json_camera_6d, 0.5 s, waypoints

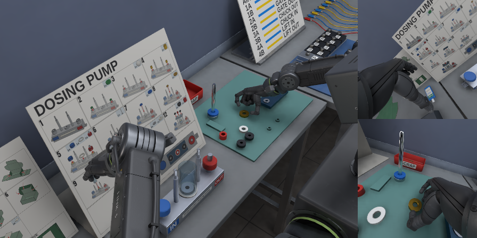R 227 -28 1401, -31 87 38, -66 -49 57, 31, tips 13 9 91, 13 69 91, 6 37 62, -8 34 55, -18 33 49. L -126 131 813, 2 75 66, 76 41 -50, 81, tips 13 10 103, 18 -89 104, 3 -90 105, -11 -90 102, -24 -88 86. Base. Camera 934, -2 -75 -66
{"right": {"position": [0.227, -0.028, 1.401], "rotation": [-0.686, 0.070, -0.724, -0.657, -0.488, 0.575], "gripper": 0.031, "thumb": [0.013, 0.009, 0.091], "index": [0.013, 0.069, 0.091], "middle": [0.006, 0.037, 0.062], "ring": [-0.008, 0.034, 0.055], "little": [-0.018, 0.033, 0.049]}, "left": {"position": [-0.126, 0.131, 0.813], "rotation": [0.647, -0.513, 0.564, 0.762, 0.414, -0.498], "gripper": 0.081, "thumb": [0.013, 0.010, 0.103], "index": [0.018, -0.089, 0.104], "middle": [0.003, -0.090, 0.105], "ring": [-0.011, -0.090, 0.102], "little": [-0.024, -0.088, 0.086]}, "base": [0.000, 0.000, 0.000]}

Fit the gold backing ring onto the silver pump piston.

{"right": {"position": [0.227, -0.018, 1.409], "rotation": [-0.686, 0.070, -0.724, -0.657, -0.487, 0.575], "gripper": 0.025, "thumb": [0.013, 0.012, 0.091], "index": [0.013, 0.067, 0.092], "middle": [0.006, 0.037, 0.063], "ring": [-0.008, 0.034, 0.055], "little": [-0.017, 0.033, 0.050]}, "left": {"position": [-0.126, 0.131, 0.813], "rotation": [0.647, -0.513, 0.564, 0.762, 0.414, -0.498], "gripper": 0.081, "thumb": [0.013, 0.010, 0.103], "index": [0.018, -0.089, 0.104], "middle": [0.003, -0.090, 0.105], "ring": [-0.011, -0.090, 0.102], "little": [-0.024, -0.088, 0.086]}, "base": [0.000, 0.000, 0.000]}
